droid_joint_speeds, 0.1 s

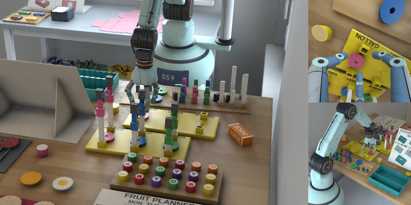R joints 2 32 99 -1 42 -88, 508 -26 62, 1 -1 -100, 6 100 -1, 67, tips 0 -41 146, 37 21 147, -35 20 146. Torso joints 291. Base. Camera 1990 338 862, -87 -19 -46, -22 98 1

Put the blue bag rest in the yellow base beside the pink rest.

[-0.01, -0.45, 0.81, 0.07, -0.34, 0.43, 0.53, 0.000, 0.000, 0.000, 0.000, 0.000, 0.000, 0.000, 0.000, 0.000, 0.000, 0.000, 0.000, 0.00]
